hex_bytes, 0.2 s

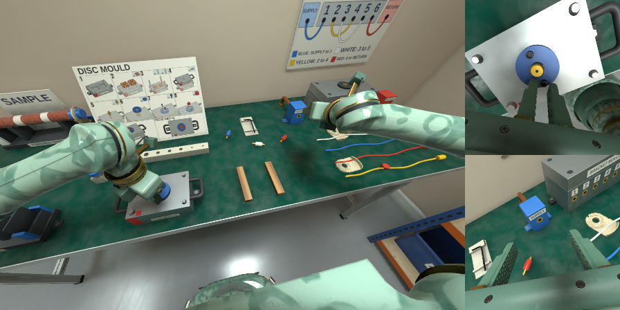R 289 314 438, 15 56 81, 98 1 -19, 77. L -213 400 176, 0 100 0, 90 0 -44, 16. Base. Head -12 51. Camera 487, 0 78 63, 100 0 0

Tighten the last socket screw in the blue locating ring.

8008008008008008004C08108128067FE8092D5C8A800800800800800
